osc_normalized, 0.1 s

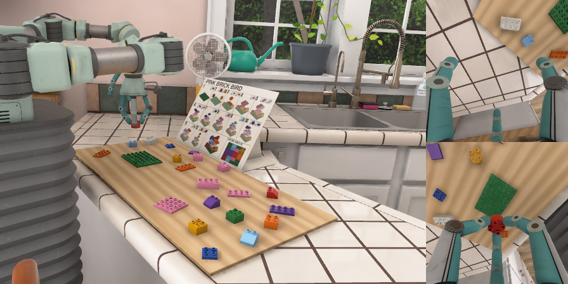R 477 60 147, 2 -2 -100, -100 6 -2, 25, tips 0 -22 144, 18 10 145, -17 10 144. L 600 321 193, 0 0 -100, -44 -90 0, 142, tips 0 82 147, 71 -41 147, -71 -41 147. Base. Camera -137 -999 442, 65 70 -28, 74 -67 5

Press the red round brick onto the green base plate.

[-0.017, 0.041, -0.138, 0.000, 0.006, 0.006, 0.85, 0.000, 0.000, 0.000, 0.000, 0.000, 0.000, 0.000, 0.000, 0.000, 0.000, 0.000, 0.000, 0.000, 0.000, 0.000, -1.00, 0.000, 0.000, 0.000, 0.000, 0.000, 0.000, 0.000, 0.000, 0.000, 0.000, 0.000, 0.000]
